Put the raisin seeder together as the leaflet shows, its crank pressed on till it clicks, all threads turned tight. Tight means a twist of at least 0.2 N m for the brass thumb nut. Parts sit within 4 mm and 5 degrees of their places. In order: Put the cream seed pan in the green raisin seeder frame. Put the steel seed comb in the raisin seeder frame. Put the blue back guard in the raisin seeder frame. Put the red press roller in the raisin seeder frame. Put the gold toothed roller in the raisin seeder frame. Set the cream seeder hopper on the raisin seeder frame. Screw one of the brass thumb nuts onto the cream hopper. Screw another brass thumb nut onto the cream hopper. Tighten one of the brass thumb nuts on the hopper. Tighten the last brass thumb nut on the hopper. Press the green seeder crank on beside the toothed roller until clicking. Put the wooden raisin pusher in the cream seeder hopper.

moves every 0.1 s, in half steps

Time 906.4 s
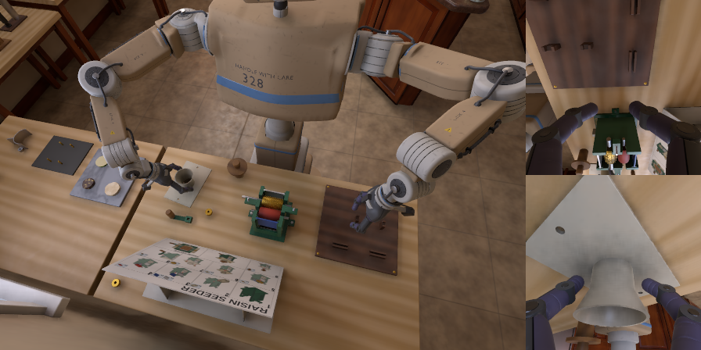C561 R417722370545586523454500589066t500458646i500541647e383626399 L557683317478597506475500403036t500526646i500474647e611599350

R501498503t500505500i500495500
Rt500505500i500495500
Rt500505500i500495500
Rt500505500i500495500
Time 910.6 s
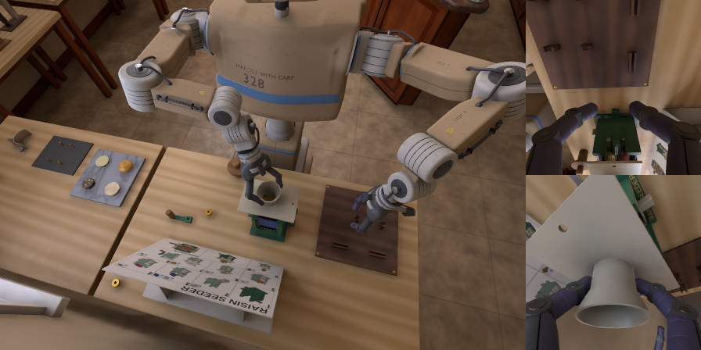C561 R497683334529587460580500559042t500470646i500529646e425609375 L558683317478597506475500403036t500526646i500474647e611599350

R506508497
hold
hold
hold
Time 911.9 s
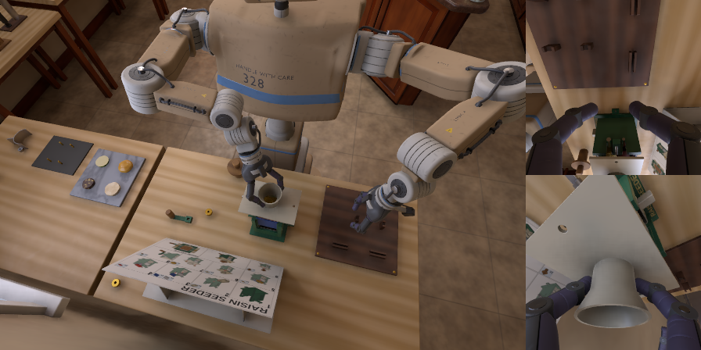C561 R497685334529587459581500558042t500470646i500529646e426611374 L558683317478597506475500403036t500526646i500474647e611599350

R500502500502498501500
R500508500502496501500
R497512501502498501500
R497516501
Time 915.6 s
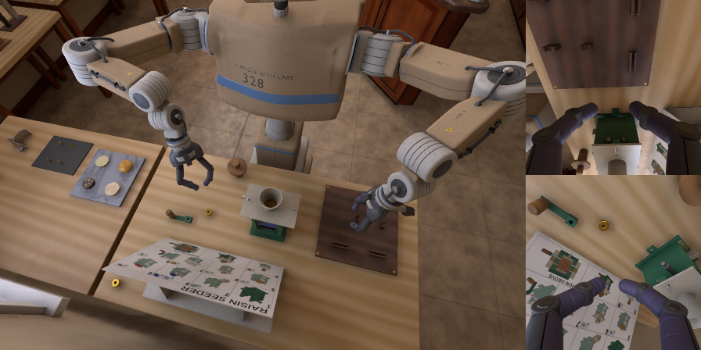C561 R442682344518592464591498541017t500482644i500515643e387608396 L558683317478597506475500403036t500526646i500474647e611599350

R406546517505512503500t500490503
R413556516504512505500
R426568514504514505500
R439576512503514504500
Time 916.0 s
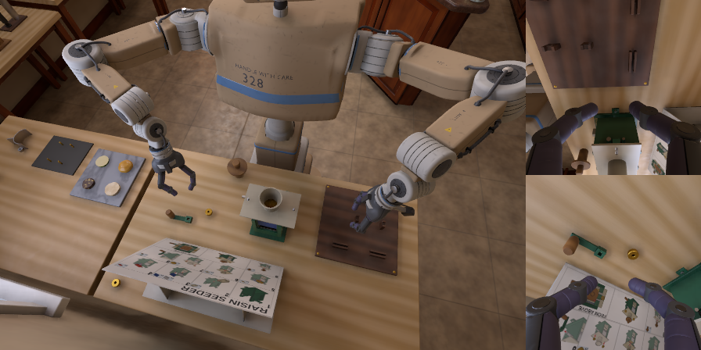C561 R424696346513593466595499532036t500473646i500526647e378616405 L557683317478597506475500403036t500526646i500474647e611599350

R454578509503512504500e491540511
R468574508504510502500e496532503
R484554505502508501500
R491534504
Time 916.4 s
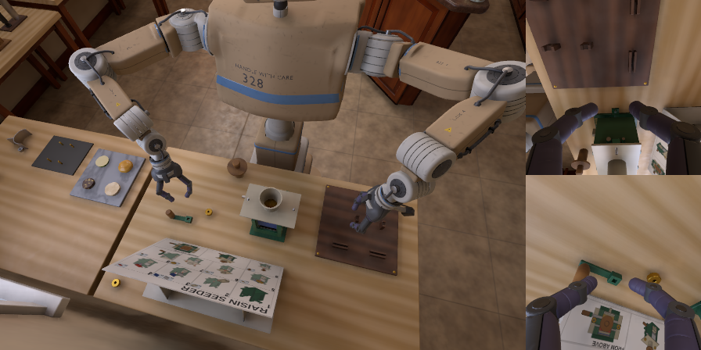C561 R418710347509594467597500526036t500473646i500526647e377623407 L557683317478597506475500403036t500526646i500474647e611599350

R498514504499502502500
hold
hold
R502498501
B500501500
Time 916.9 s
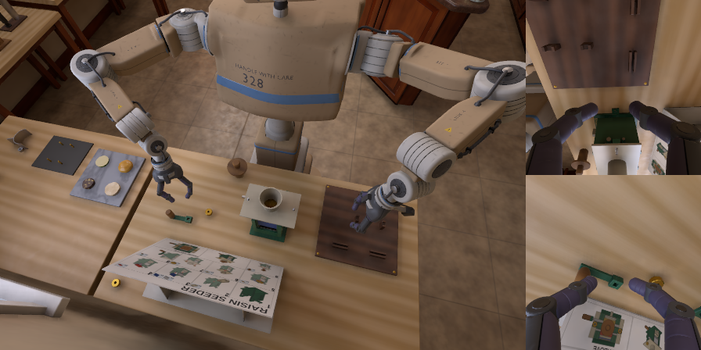C561 R418711347508594467597500526036t500473646i500526647e377625407 L557683317478597506475500403036t500526646i500474647e611599350

B500510501
R501496503 B500525502
B500538503
B500545504
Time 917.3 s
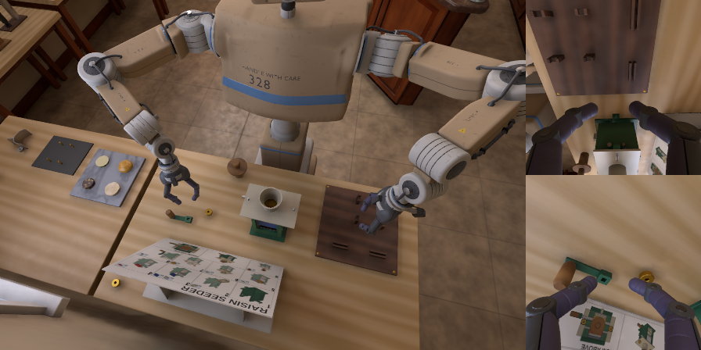C561 R427712345509594467597500526036t500473646i500526647e387625403 L566682315479598506476500403036t500526646i500474647e621599349

B500542504
B500531503
B500513502
hold
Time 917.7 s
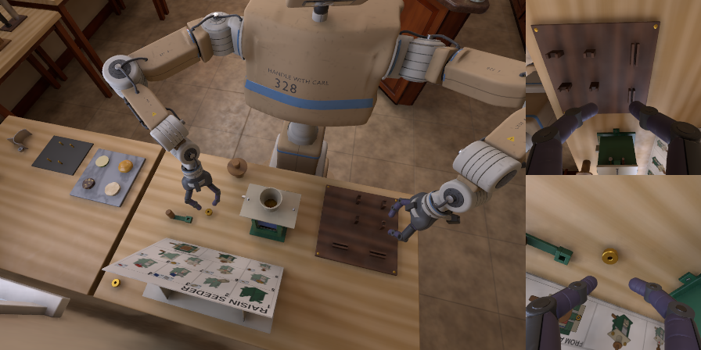C561 R442711340508594467596501527036t500473646i500526647e399625400 L582683312477597506477500403036t500526646i500474647e634599346

hold
hold
hold
hold
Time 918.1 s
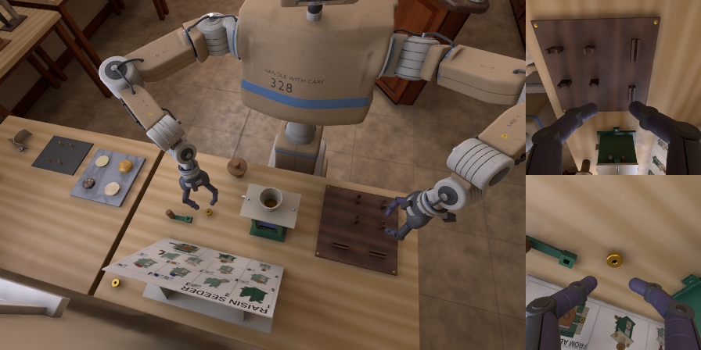C561 R441711340509594467596500527036t500473646i500526647e399625399 L581683313478597506477500403036t500526646i500474647e634599346

hold
hold
hold
hold
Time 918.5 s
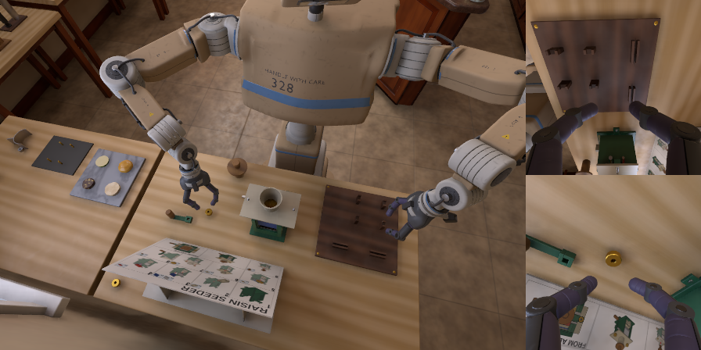C561 R441711340509594467596500527036t500473646i500526647e399625399 L581683313478597506477500403036t500526646i500474647e634599346

R501506503
R501516503
R500528500
R500538500
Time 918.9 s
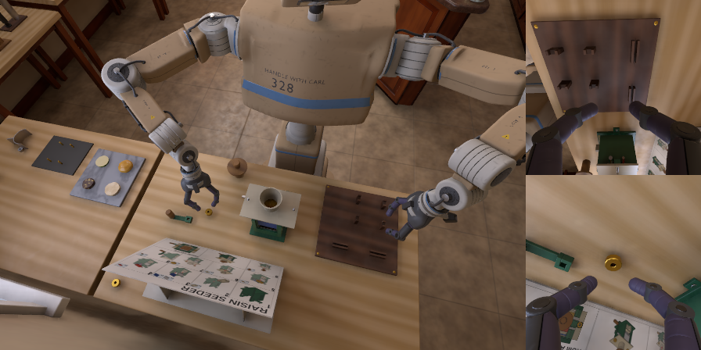C561 R441715340509594467596500527036t500473646i500526647e400627399 L581683312478597506477500403036t500526646i500474647e634599346

R500542500
R501540498
R503530499
R502516501
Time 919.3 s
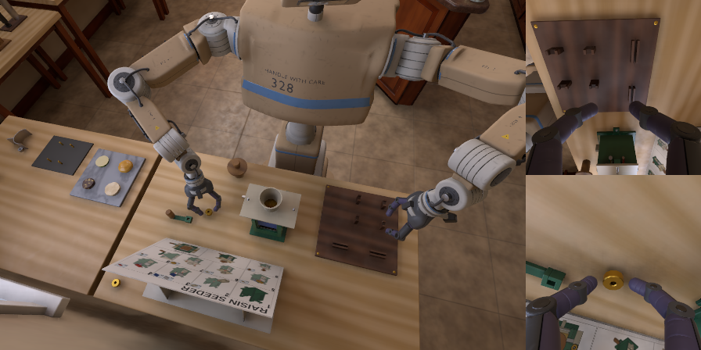C561 R441724339509594467596500527036t500473646i500526647e401632398 L581683312478597506477500403036t500526646i500474647e634599346

R499504502
hold
hold
Rt500505500i500495500
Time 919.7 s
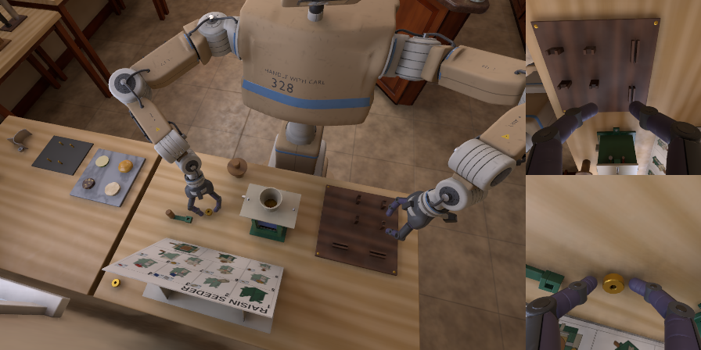C561 R441725339509594467596500527036t500473646i500526647e401633398 L581683312478597506477500403036t500526646i500474647e634599346

hold
Rt500505500i500495500
Rt500505500i500495500
Rt500505500i500495500
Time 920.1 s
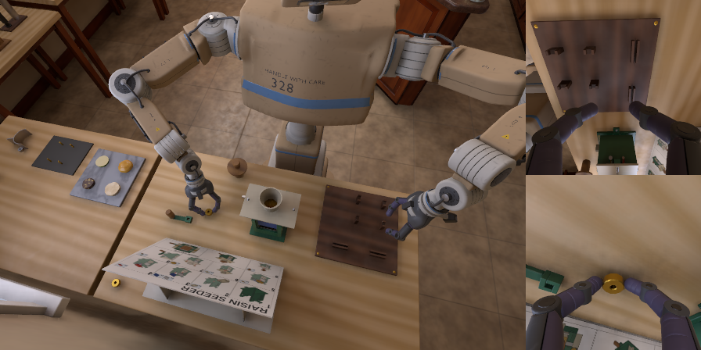C561 R441725339509594467596500527024t500480646i500520647e401633398 L581683312478597506477500403036t500526646i500474647e634599346

Rt500505500i500495500
Rt500503499i500496499
Rt500508497i500487495
Rt500514493i500478490
Rt500516493i500476489
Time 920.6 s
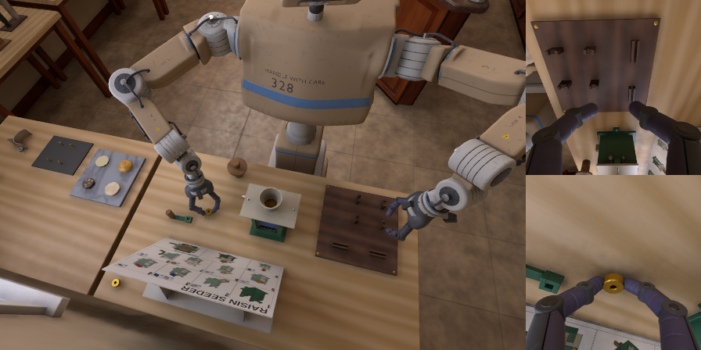C561 R441725339509594467596500527020t500482646i500518646e401633398 L581683312478597506477500403036t500526646i500474647e634599346

Rt500517493i500476489
Rt500516494
hold
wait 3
R504496502
